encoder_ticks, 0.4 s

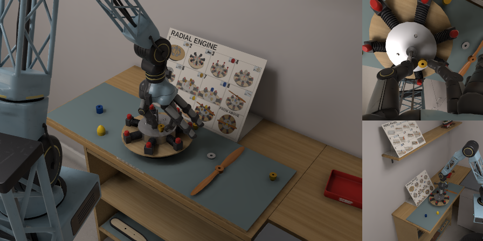R joints -6 20 -27 131 14 29 65, 524 -156 1015, 5 -6 -100, -10 -99 5, 20, tips 0 -23 176, 30 125 157, 0 21 178, -30 124 157. Torso joints 560. Base. Camera -526 -553 1844, 77 24 -59, 31 -95 1
1975,2274,1742,3534,2209,2374,2784,20,0,-23,176,30,125,157,0,21,178,-30,124,157,560,0,0,2048

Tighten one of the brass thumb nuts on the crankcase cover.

2012,2269,1783,3533,2178,2373,2652,26,0,-26,175,30,125,157,0,24,177,-30,125,157,560,0,0,2048
